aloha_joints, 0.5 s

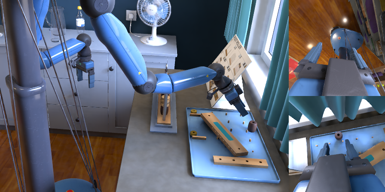R joints 17 24 74 -18 -62 28, 666 -452 106, 48 -42 -77, -66 -75 1, 54. L joints 6 -29 132 0 -103 0, 256 233 64, 0 0 -100, 10 -100 0, 94. Torso joints 744. Base. Camera -476 -1188 832, 55 69 -47, 80 -60 4
[0.104, -0.500, 2.300, 0.005, -1.799, -0.003, 1.00, 0.288, 0.412, 1.297, -0.311, -1.080, 0.484, 0.57, 0.744, 0.000, 0.000, 0.000]

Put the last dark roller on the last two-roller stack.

[0.104, -0.500, 2.300, 0.005, -1.799, -0.003, 1.00, 0.338, 0.522, 1.077, -0.297, -0.958, 0.467, 0.57, 0.744, 0.000, 0.000, 0.000]
